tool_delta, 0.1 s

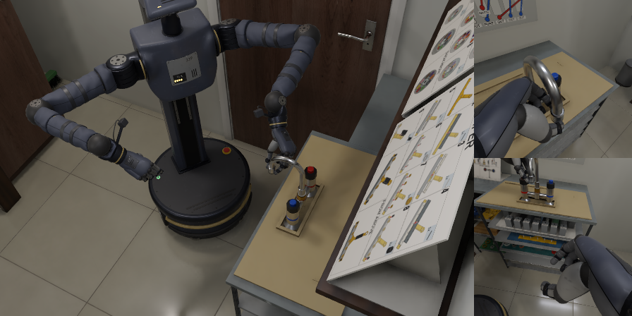R -380 1414 1121, 30 87 39, 79 0 -61, 20, tips 15 22 124, 15 72 125, 6 43 74, -10 41 66, -21 39 59. L 29 1388 1077, -41 82 -40, -70 0 72, 10, tips 15 -28 124, 15 -62 125, 6 -44 73, -10 -40 65, -21 -39 58. Base. Camera 1556, -5 77 63, 100 7 0

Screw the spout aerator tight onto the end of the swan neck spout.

R500500500500500500499t500500500i500499500m500500500r500500500l499500500 L501502501521500470490t502481494i503518493m500500497r500500497l500500498 B500500500
